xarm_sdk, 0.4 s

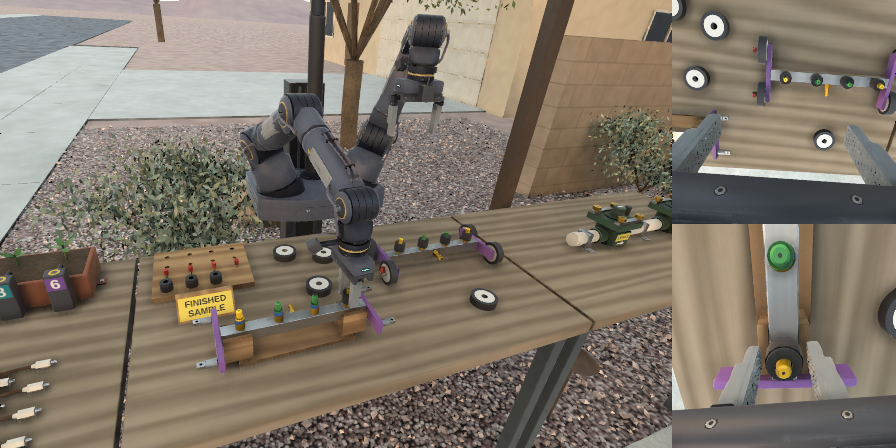R 649 -125 102, -1 0 -100, -100 -8 1, 40. L 430 114 408, 0 0 -100, 0 100 0, 110. Base. Camera 1260 -419 641, -82 34 -47, 35 93 6
right.set_servo_cartesian([649.3, -124.9, 101.9, 179.7, 0.1, -85.5])
right.set_gripper_position(308)
left.set_servo_cartesian([429.9, 113.6, 407.8, -179.9, -0.1, -180.0])
left.set_gripper_position(850)
base.move(0.0, 0.0, 0.0)

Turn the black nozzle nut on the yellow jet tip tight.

right.set_servo_cartesian([649.0, -124.4, 101.5, 180.1, 0.2, -45.4])
left.set_servo_cartesian([429.8, 113.7, 407.8, -180.0, 0.0, -180.0])
